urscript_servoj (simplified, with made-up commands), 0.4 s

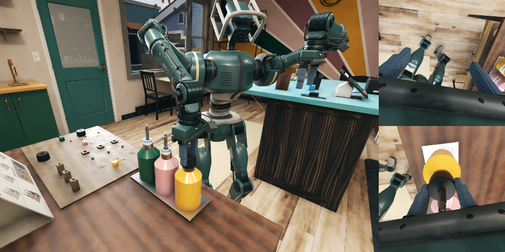R joints -50 141 22 88 127 -57 158, 500 -349 991, 0 0 -100, 66 -75 0, 46. L joints 128 38 -101 103 -59 95 -88, 401 143 1194, 0 0 -100, 47 -88 0, 110. Torso joints 435. Base. Camera 984 -482 1307, -89 25 -38, 26 97 2
right: servoj([-0.8774, 2.4537, 0.3876, 1.5441, 2.2249, -0.9884, 2.7521])
right: rq_move(148)
left: servoj([2.2255, 0.6565, -1.7667, 1.8057, -1.0235, 1.6660, -1.5308])
left: rq_move(0)
set_torso([0.435])
set_base([0.000, 0.000, 0.0000])

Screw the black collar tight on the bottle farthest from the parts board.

right: servoj([-0.8776, 2.4532, 0.3886, 1.5441, 2.2255, -0.9885, 2.7545])
right: rq_move(162)
set_base([0.000, 0.000, -0.0001])
